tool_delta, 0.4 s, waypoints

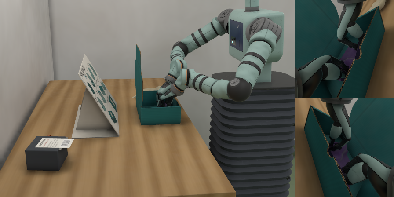R 78 573 1703, 1 100 0, -86 1 -52, 0, tips 12 30 105, 18 41 105, 3 40 106. L 88 574 1611, 2 100 0, 95 -2 -31, 0, tips 9 -43 103, 22 -42 103, 3 -54 105. Base. Camera 600, 0 30 95, 100 0 0

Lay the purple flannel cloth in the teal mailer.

R501497503502501499501t503527488i498482491m502490495 L501503503498501500500t508474485i494512493m501513495 B500500500
